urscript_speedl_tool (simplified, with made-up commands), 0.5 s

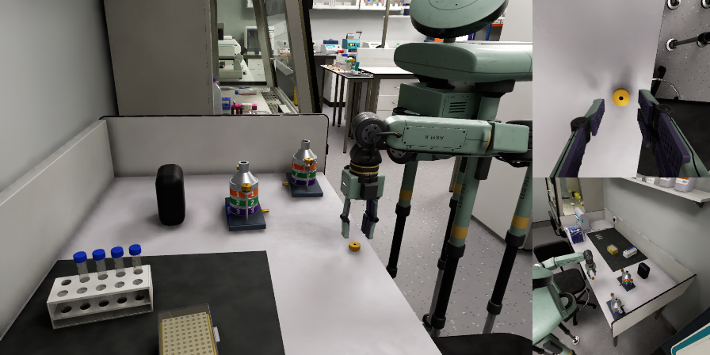R 224 454 790, 0 100 0, 98 0 18, 43. Base. Camera 1312, 0 38 93, 100 -1 0

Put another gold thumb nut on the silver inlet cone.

speedl(in_tool([0.002, 0.001, 0.066, 0.00, 0.00, 0.00]), a=5)
rq_move(218)
set_base([0.000, 0.000, 0.000])
